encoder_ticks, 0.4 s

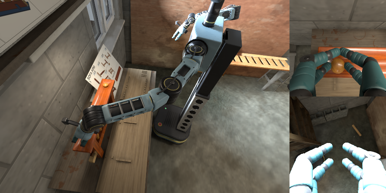R joints 84 139 -109 142 -109 46 -83, 270 -438 1021, 45 0 -89, 0 -100 0, 19, tips 18 -18 131, 19 18 131, -19 17 131, -19 -17 131. L joints 84 83 -78 40 -80 66 -121, 437 765 1126, 48 13 -87, 27 -96 0, 0, tips 18 9 127, 19 -2 124, -19 -20 131, -19 21 130. Torso joints 818. Base. Camera 111 890 1742, 18 -58 -80, -93 -37 5
3001,3626,810,3665,811,2571,1102,19,18,-18,131,19,18,131,-19,17,131,-19,-17,131,2998,2995,1157,2499,1142,2804,671,0,18,9,127,19,-2,124,-19,-20,131,-19,21,130,818,0,0,2048

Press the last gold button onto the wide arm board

3001,3626,810,3665,811,2571,1102,19,18,-18,132,19,18,131,-19,17,131,-19,-18,131,2997,2997,1157,2510,1140,2802,679,0,18,4,124,19,5,120,-19,7,118,-19,-6,118,818,0,0,2048
